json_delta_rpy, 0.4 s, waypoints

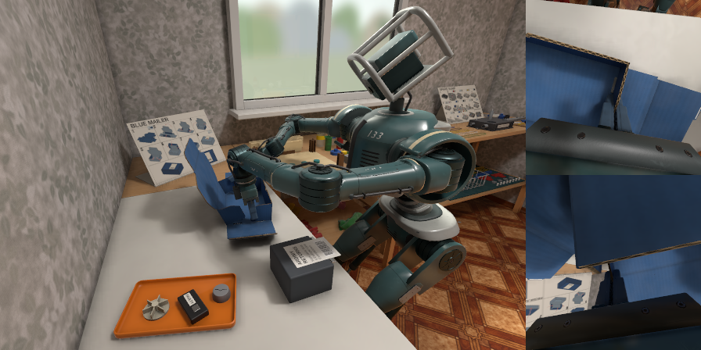R 537 -218 71, 84 5 -54, -5 100 0, 2. L 477 9 33, -15 -1 -99, -6 100 0, 2. Base. Camera 536 751 495, -12 -91 -40, -99 14 -3

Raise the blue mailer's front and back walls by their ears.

{"right": {"position": {"x": -9.6, "y": 3.0, "z": -34.9}, "rotation": {"roll": 0.0, "pitch": 1.8, "yaw": 1.5}, "grip": 0.00}, "left": {"position": {"x": 2.7, "y": -1.9, "z": -14.4}, "rotation": {"roll": 0.2, "pitch": -0.1, "yaw": 0.9}, "grip": 0.00}}
